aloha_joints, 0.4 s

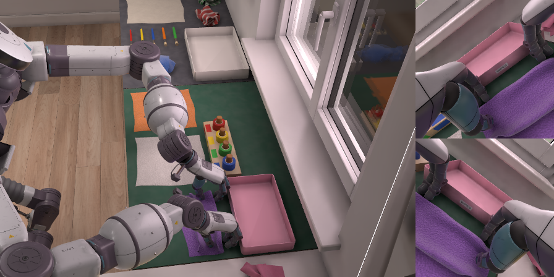R joints 134 62 -110 103 66 -44 41, 812 -321 21, 1 1 -100, 98 21 2, 29, tips 21 33 153, 29 83 155, 6 83 154. L joints 119 16 -92 96 45 -82 84, 794 -137 22, 2 0 -100, -100 0 -2, 30, tips 21 -33 153, 30 -83 154, 6 -84 154. Torso joints 287. Base. Camera 675 -1175 1287, 7 72 -69, 100 -6 4
[2.078, 0.286, -1.599, 1.678, 0.793, -1.423, 1.464, 0.25, 0.021, -0.033, 0.153, 0.030, -0.083, 0.154, 0.006, -0.084, 0.154, 2.335, 1.084, -1.927, 1.800, 1.159, -0.773, 0.718, 0.25, 0.021, 0.033, 0.153, 0.029, 0.083, 0.155, 0.006, 0.083, 0.154, 0.287, 0.000, 0.000, 0.000]

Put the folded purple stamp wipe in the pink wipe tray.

[2.075, 0.284, -1.599, 1.666, 0.790, -1.416, 1.458, 0.20, 0.022, -0.039, 0.152, 0.030, -0.080, 0.154, 0.005, -0.081, 0.154, 2.329, 1.075, -1.925, 1.788, 1.160, -0.768, 0.716, 0.18, 0.021, 0.037, 0.153, 0.029, 0.079, 0.155, 0.006, 0.080, 0.154, 0.287, 0.000, 0.000, 0.000]
